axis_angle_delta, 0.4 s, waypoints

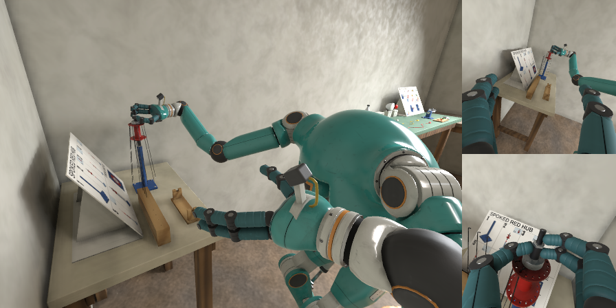R 721 -404 323, 80 60 0, 57 -75 34, 10, tips 0 -16 130, 12 14 129, -12 8 130. L 450 239 329, 51 -85 -11, -82 -52 21, 126, tips 0 75 145, 12 -74 147, -12 -74 147. Base. Camera 534 548 525, -20 -91 -37, -98 21 2

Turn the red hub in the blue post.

right position: 0.1 -0.3 0.2; rotation: 0.00 0.00 -1.00 25.6; gripper: 0.0; thumb: 0.0 0.7 -0.4; index: 0.0 -0.4 -0.2; middle: 0.0 -0.8 -0.4
left position: 0.0 0.0 0.0; rotation: -0.56 -0.70 -0.46 0.1
base: 0.0 0.0 0.0
